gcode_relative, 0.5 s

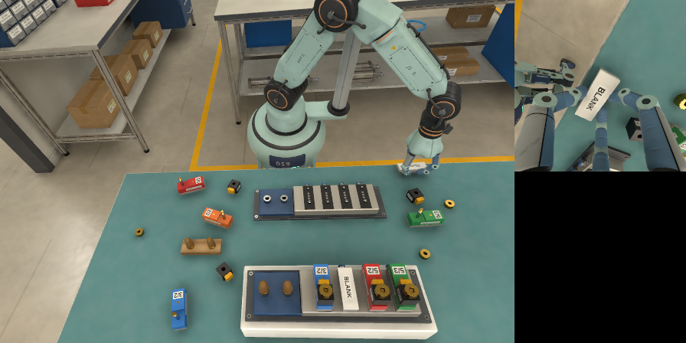R 234 383 22, 0 0 -100, 100 3 0, 30, tips 0 -29 147, 16 12 145, -16 12 145. Base. Camera 857 -22 758, -65 -8 -76, -3 100 -8

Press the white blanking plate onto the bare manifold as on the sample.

G91 G1 X19.1 Y-46.1 Z46.8 A9.3 B-14.5 C14.3 S15.7
M100 (index) 1.5 -1.6 0.9
M100 (middle) -2.1 -1.4 0.2
